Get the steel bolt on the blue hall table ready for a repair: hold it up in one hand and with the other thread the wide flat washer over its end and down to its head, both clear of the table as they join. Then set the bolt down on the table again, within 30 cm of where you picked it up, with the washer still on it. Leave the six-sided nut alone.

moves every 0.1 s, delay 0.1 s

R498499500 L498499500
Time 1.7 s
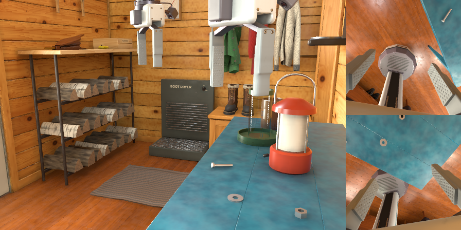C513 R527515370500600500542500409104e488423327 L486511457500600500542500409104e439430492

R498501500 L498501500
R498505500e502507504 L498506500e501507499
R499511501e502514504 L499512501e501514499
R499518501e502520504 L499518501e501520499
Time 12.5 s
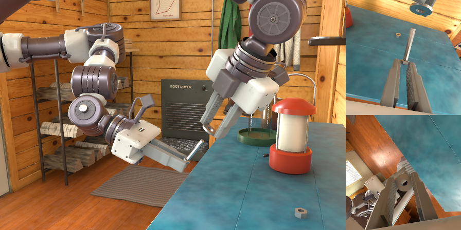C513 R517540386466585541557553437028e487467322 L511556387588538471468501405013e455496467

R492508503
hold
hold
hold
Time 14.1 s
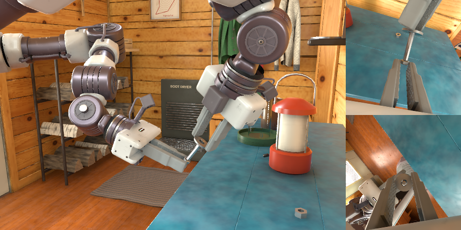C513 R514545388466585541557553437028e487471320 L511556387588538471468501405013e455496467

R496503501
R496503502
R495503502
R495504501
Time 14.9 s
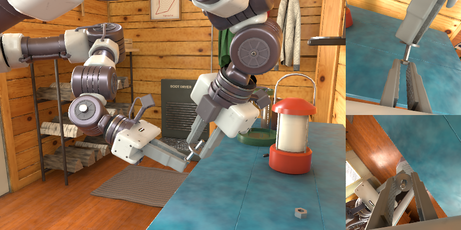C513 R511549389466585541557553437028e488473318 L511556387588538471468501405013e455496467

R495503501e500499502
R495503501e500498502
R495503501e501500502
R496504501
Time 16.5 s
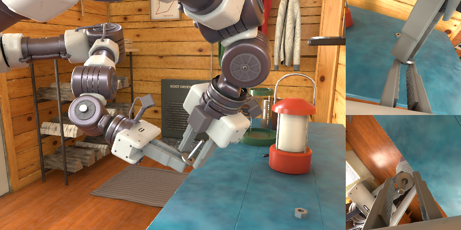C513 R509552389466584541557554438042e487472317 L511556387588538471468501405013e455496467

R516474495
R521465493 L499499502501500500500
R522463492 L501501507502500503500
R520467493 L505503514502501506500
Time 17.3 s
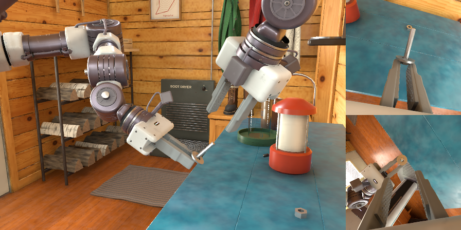C513 R522533385466584541557553438042e485460329 L517560399577557473465502406013e452491476

L514510538507503518500e493488514
L514510537506503518500e495490508
L514509537507503517500e498492501
L514509538507503517500e501495495
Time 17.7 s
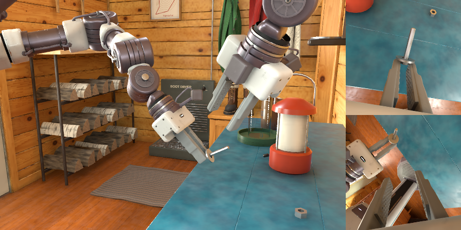C513 R522533385466585541557553438042e485460329 L524564415559577476460502408013e449486480

L513511537507502517500
L512511535507502517500
L509513528507502517500
L506514522507501515500
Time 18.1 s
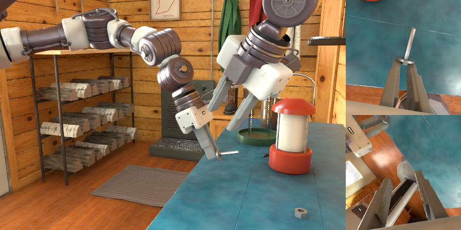C513 R522533385466585541557553438042e485460329 L530570431534593484456500410013e452486472

L502514512505501511500
L499512505504500508500
L498510502
L498507501
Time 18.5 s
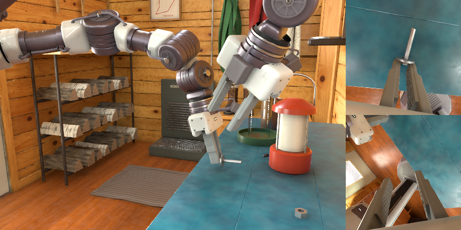C513 R522533385466585541557553438042e485460329 L530575432525596488456500410013e455489461

L498504501500500500500
hold
hold
hold
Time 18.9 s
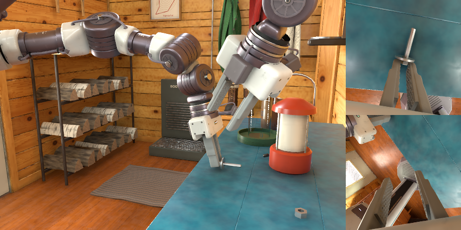C513 R522533385466585541557553438042e485460329 L530576433524596488456500410013e455490461

hold
hold
hold
L498499500500500500517
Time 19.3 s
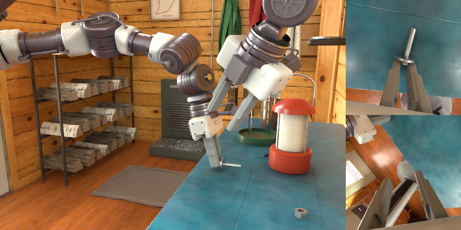C513 R522533385466585541557553438042e485460329 L530576433524596488456500410013e455490461

hold
hold
hold
hold
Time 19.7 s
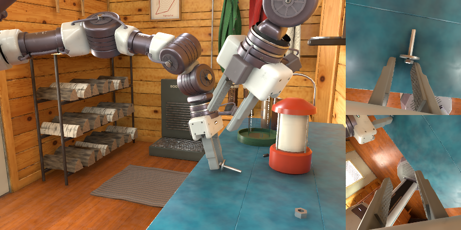C513 R522533385466585541557553438042e485460329 L530576432524596488456500410030e455490461

hold
L498497501
L497490501
L495481502500500500510
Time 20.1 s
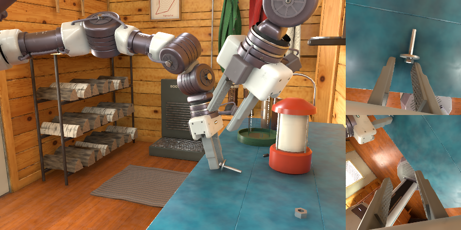C513 R522533385466585541557553438042e485460329 L530575433524596488456500410030e455489461

L493468503
L492461504500500500517
L492460503
L493466502500500500507
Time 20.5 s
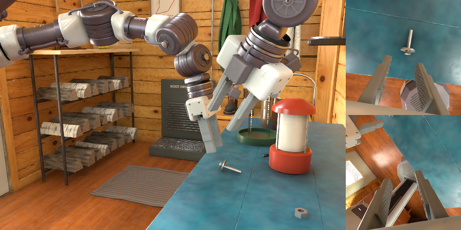C513 R522533385466585541557553438042e485460329 L528561434525596488456500410047e452480464

L495475502e495484497
L496486502
L497494501
hold
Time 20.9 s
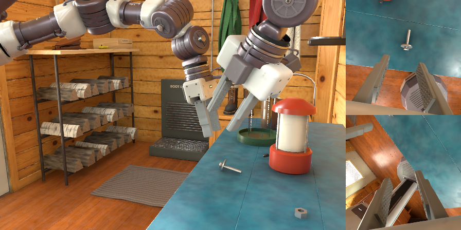C513 R522533385466585541557553438042e485460329 L527554434525596489456500410050e451475464

L498499500
hold
hold
hold
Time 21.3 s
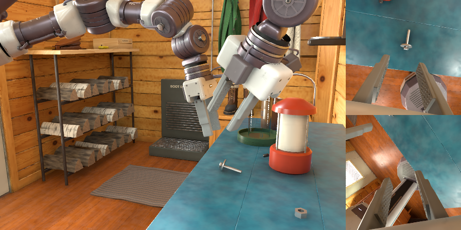C513 R522533385466585541557553438042e485460329 L527554434524596488456500410050e451475464

hold
L498500501
hold
hold
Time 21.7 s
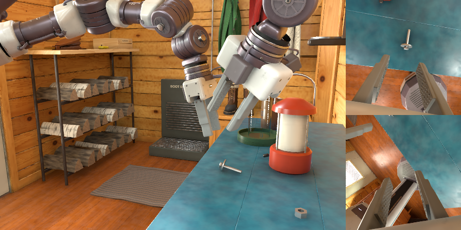C513 R522533385466585541557553438042e485460329 L527554434524596488456500410050e451475464

hold
hold
hold
hold
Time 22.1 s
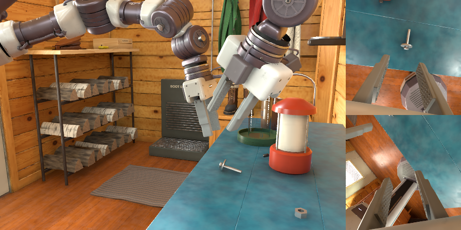C513 R522533385466585541557553438042e485460329 L527554434524596488456500410050e451475464

hold
hold
hold
hold
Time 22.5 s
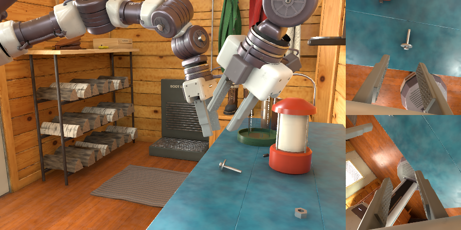C513 R522533385466585541557553438042e485460329 L527554434524596488456500410050e451475464

hold
hold
hold
hold
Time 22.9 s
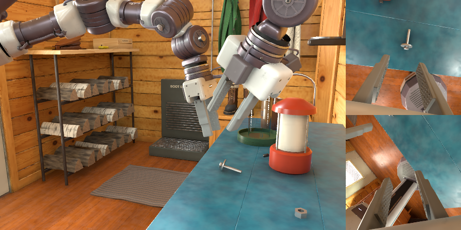C513 R522533385466585541557553438042e485460329 L527554434524596488456500410050e451475464

hold
hold
hold
hold
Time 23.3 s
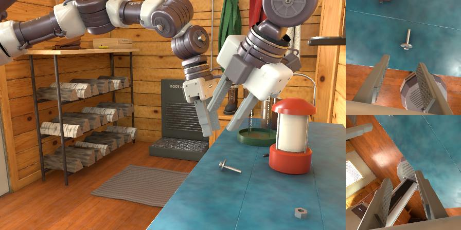C513 R522533385466585541557553438042e485460329 L527554434524596488456500410050e451475464

done
